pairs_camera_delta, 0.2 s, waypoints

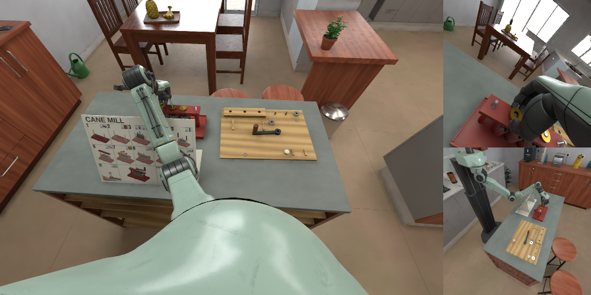R -281 -199 851, -2 55 83, 14 -82 55, 23, tips 18 35 148, 30 77 150, 8 77 150, -14 51 67. Base. Head 11 56. Camera 753, 0 -56 -83

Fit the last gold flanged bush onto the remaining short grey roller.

position x=+0 y=+3 z=+2 grip=-15 thumb thumb_x=+4 thumb_y=+37 thumb_z=-15 index index_x=-3 index_y=-21 index_z=-8 middle middle_x=-1 middle_y=-18 middle_z=-8 ring ring_x=+0 ring_y=-1 ring_z=+1 | base forward=+0 left=+0 turn_left=+0.0
